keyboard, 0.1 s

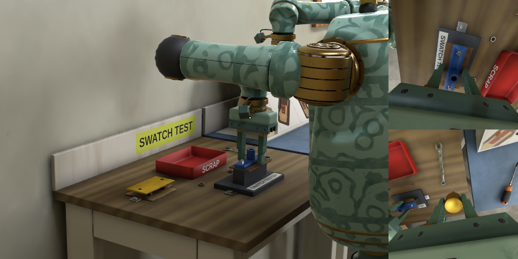R 247 325 1798, -1 100 0, 55 1 83, 37. L 149 458 1550, -1 100 0, -83 -1 55, 44. Base. Camera 1387, 0 24 97, 100 -1 0

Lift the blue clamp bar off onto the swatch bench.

R> x5 L> s1 x40
